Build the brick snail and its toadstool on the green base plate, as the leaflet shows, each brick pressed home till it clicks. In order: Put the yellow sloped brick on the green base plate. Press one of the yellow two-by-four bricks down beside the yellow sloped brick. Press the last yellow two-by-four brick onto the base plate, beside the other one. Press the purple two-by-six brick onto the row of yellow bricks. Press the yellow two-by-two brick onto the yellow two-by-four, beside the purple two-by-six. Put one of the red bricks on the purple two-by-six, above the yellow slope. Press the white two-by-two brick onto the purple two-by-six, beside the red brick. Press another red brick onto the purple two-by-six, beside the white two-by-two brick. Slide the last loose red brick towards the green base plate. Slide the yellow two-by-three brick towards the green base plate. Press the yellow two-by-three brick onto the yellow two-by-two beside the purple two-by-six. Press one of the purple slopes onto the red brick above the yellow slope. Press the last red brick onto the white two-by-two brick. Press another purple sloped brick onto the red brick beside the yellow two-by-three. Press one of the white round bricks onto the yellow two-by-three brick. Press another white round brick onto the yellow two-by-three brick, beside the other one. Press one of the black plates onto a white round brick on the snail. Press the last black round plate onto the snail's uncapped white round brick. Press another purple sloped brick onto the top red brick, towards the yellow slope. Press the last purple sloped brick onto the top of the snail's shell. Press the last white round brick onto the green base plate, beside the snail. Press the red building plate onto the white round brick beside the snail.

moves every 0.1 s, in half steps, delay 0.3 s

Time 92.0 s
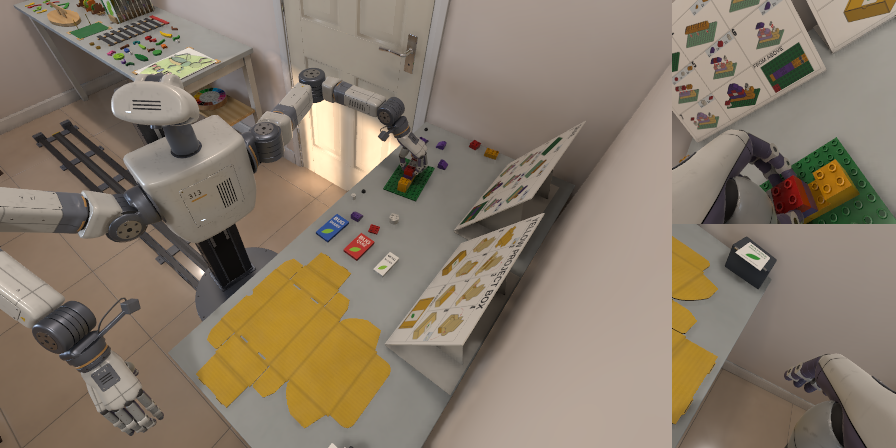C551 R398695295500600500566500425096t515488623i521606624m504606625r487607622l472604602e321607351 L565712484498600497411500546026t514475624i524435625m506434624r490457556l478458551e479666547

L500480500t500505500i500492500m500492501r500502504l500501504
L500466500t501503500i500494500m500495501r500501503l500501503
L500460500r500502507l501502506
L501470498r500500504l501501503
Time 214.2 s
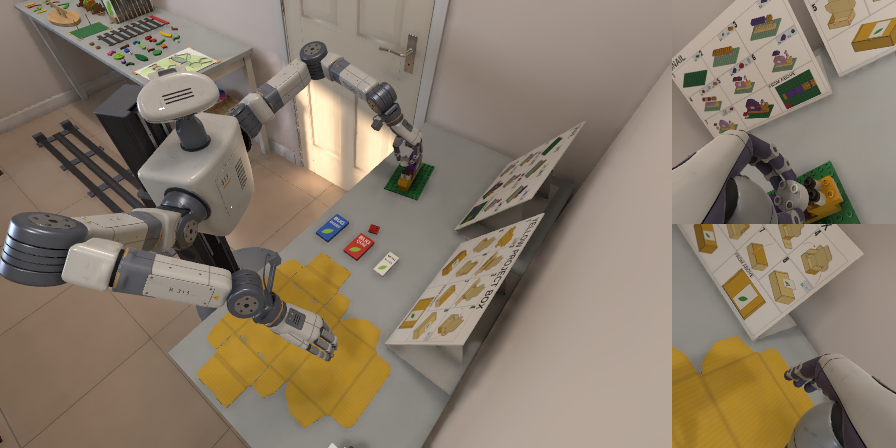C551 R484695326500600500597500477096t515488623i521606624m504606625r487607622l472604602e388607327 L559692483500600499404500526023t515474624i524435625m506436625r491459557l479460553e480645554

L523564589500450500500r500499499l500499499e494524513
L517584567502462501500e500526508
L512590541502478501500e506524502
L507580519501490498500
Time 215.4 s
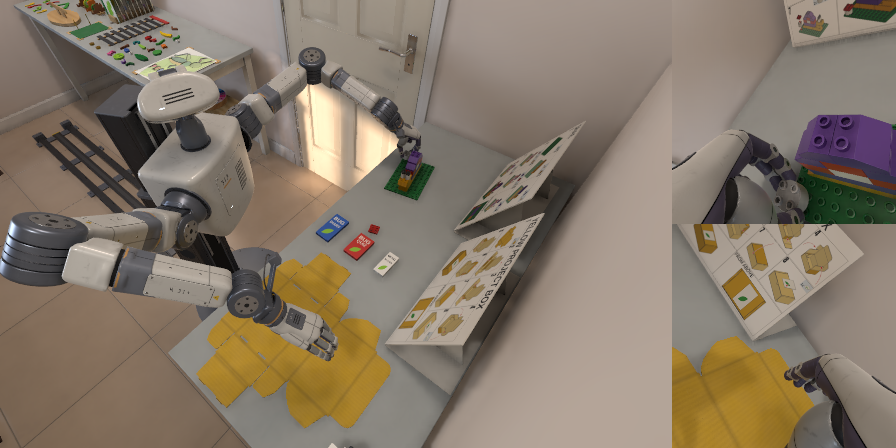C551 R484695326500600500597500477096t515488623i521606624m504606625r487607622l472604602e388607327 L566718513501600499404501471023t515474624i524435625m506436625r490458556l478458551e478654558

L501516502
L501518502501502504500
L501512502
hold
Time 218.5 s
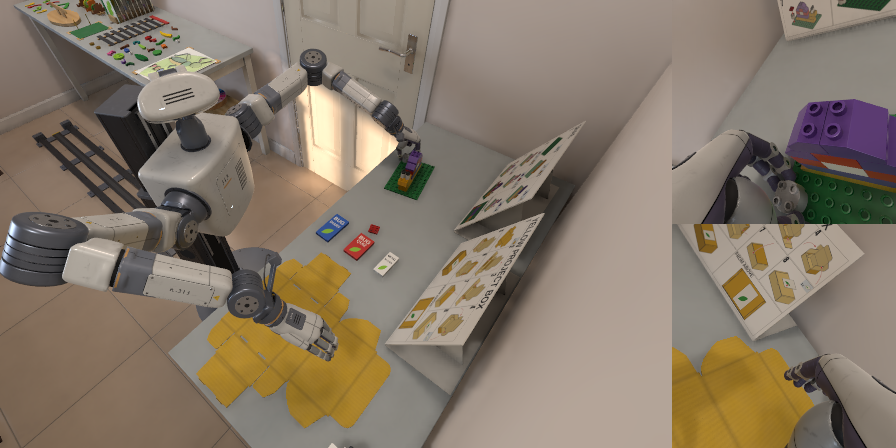C551 R483695326500600500597500477096t515488623i521606624m504606625r487607622l472604602e388607327 L566721513498600499404498473032t514478624i524430625m503431625r490457556l478458551e479655558

L500470500t500499501r500503504
L500488500r500502504l500500503
Lm501500500r500500502l500500502
Lr500500502
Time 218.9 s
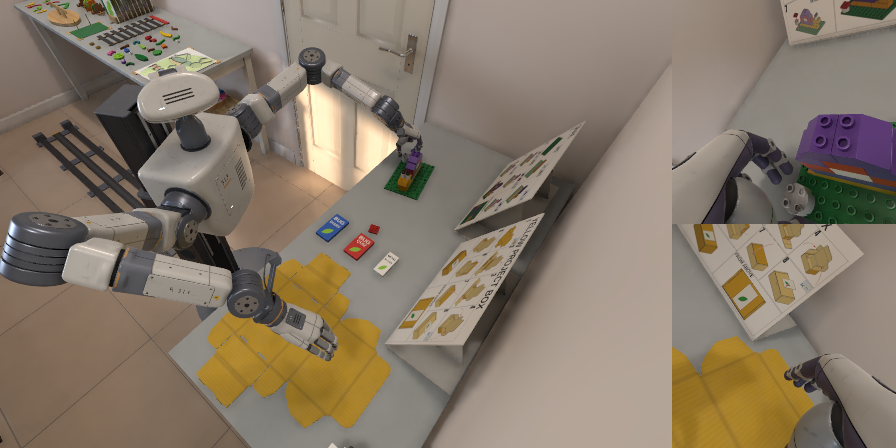C551 R484695326500600500597500477096t515488623i521606624m504606625r487607622l472604602e388606327 L566715513498600499404498473042t515482624i524425625m505426625r490460561l478460556e478653558

hold
Lt500501500i500499501m500501500
L500500500t500507501i498491502m499509496
Lt500518501i495480501m499524480
Lt500526499i493476499m500529460r500499501
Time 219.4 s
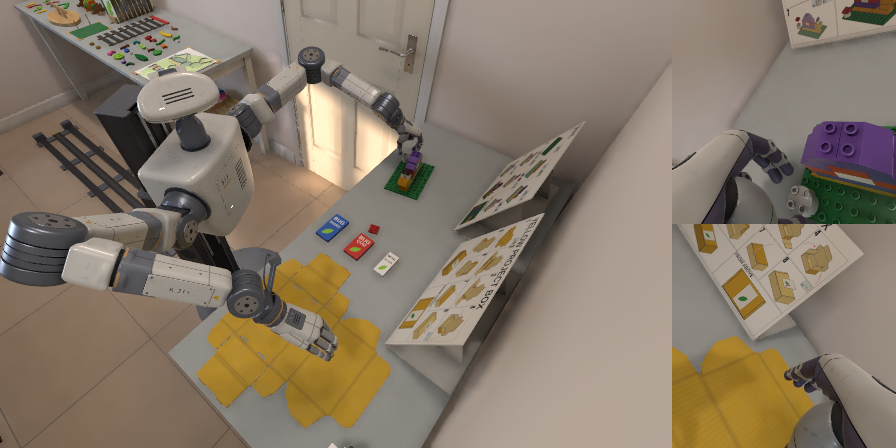C551 R484695326500600500597500477096t515488623i521606624m504606625r487607622l472604602e388606327 L566714513498600499404498473041t515481625i524425625m506426625r490461565l478461559e478653558

Lt500524497i494479496m500520460
Li498489497m500506473
Li498496498m501500489
Lm501500495
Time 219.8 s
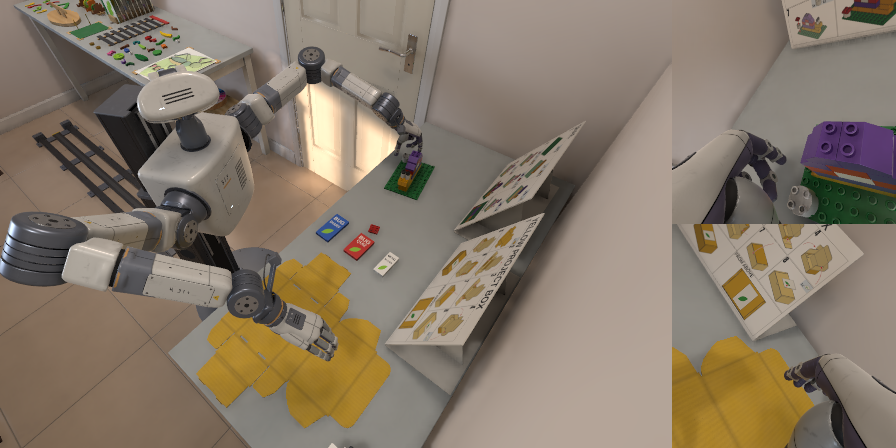C551 R484695326500600500597500477096t515488623i521606624m504606625r487607622l472604602e388606327 L566714513498600499404498473066t515508624i517398625m506457582r490460566l478461559e478653558

hold
hold
hold
hold
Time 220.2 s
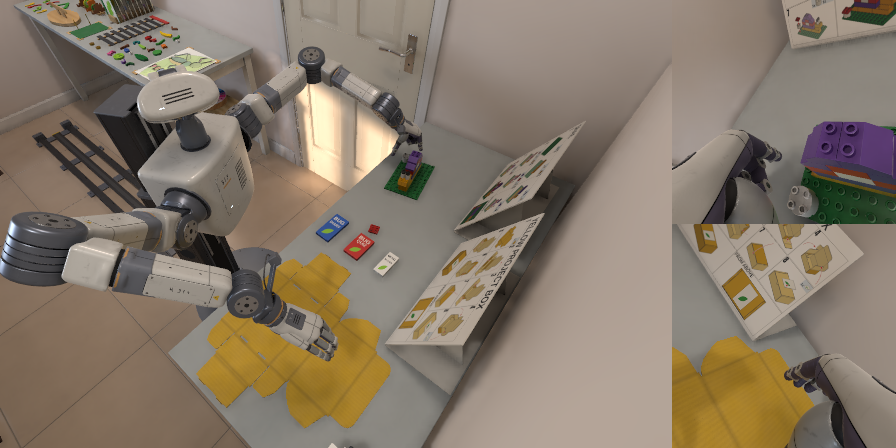C551 R484695326500600500597500477096t515488623i521606624m504606625r487607622l472604602e388606327 L566714513498600499404498473070t515512623i515399625m507457575r490460566l478461559e478653558

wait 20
L499472496t501485501i500510500e499486498
L495444488500502500500t501483499i500511500e497476497
L486420467500508500500t500485496i500510499e497472495
L476418445500512500500t500489490i500510488e498470493
L466432420500518500500t500489485i500512483e506470485
L458450403500522500500t500494491i501510485e512472478
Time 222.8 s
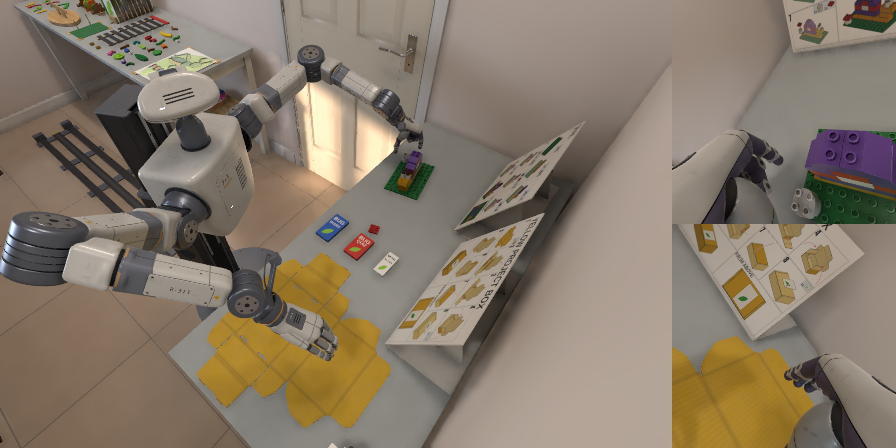C551 R484695326500600500597500477096t515488623i521606624m504606625r487607622l472604602e388606327 L566707511498600499404498474050t516497623i515409625m507457575r490460566l478461559e477650558

L453474393502524501500t500495492i500503492e518476474
L453486392501524498500t500497498i500500501e521478470
L452500389500524500500t501491497i501506499m500500497r500500498l501500499e527480464
L452510389500524500500t500499501i501503499m500500499r499500500l501500500e530482459
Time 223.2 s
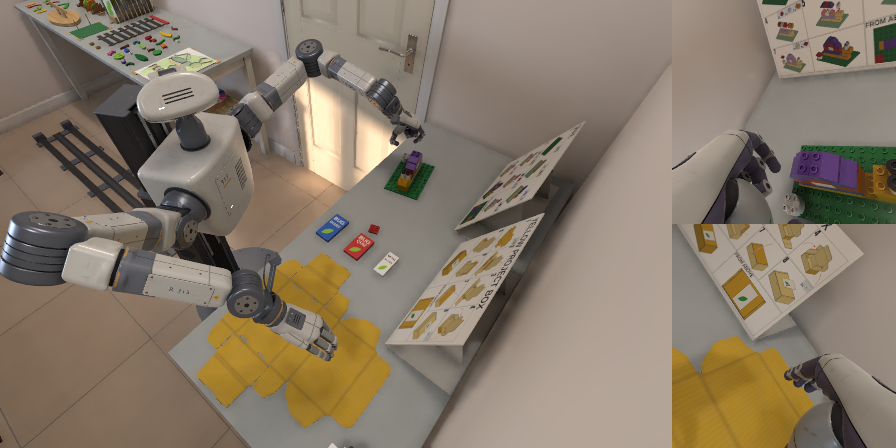C551 R483695326500600500597500477096t515488623i521606624m504606625r487607622l472604602e388607327 L559695495499600499401499486031t516486610i516423609m507457575r490460566l478461559e479644554

L451520391500524500500t500495499i501507496m500500498r500500498l500500499e534486453
L453526392500524500500t500503499i500497500m500500502r500500501l500500501e535488449
L455532394498524499500i499496501e536492446
L455538394498524499500e538496440
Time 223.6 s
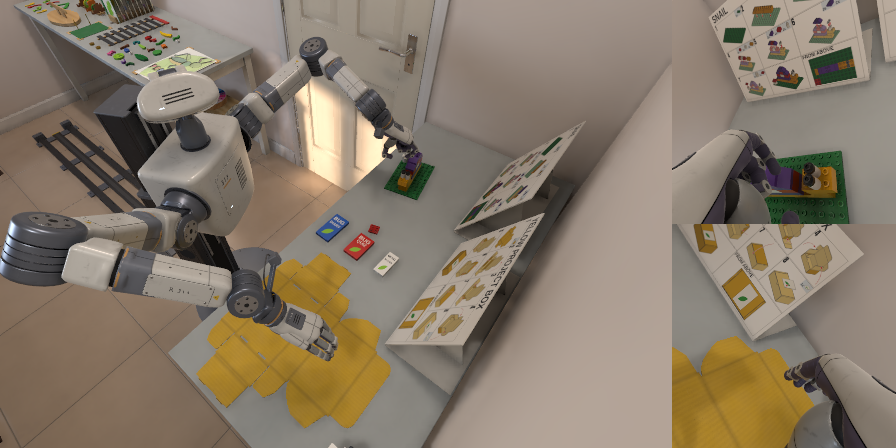C551 R484695326500600500597500477096t515488623i521606624m504606625r487607622l472604602e388606327 L549695473499600501400499503024t516481608i517426607m507457573r490460565l479461559e485640546

L456544396498524499500
L457552401500522500500
L461560410500520500500
L464568419500518500500e535520435
